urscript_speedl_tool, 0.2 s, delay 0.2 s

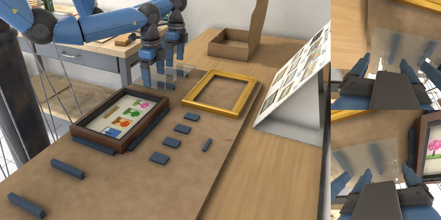R -48 448 907, 3 100 7, -47 8 -88, 86. L 32 447 1057, -3 100 -7, -46 -8 -88, 87. Base. Camera 515, -1 55 84, 100 2 0

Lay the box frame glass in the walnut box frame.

speedl(in_tool([0.001, 0.001, 0.020, 0.00, 0.02, 0.00]), a=5) # right
rq_move(20) # right
speedl(in_tool([0.000, -0.001, 0.020, 0.00, 0.00, 0.00]), a=5) # left
rq_move(20) # left
set_base([0.000, 0.000, 0.00])
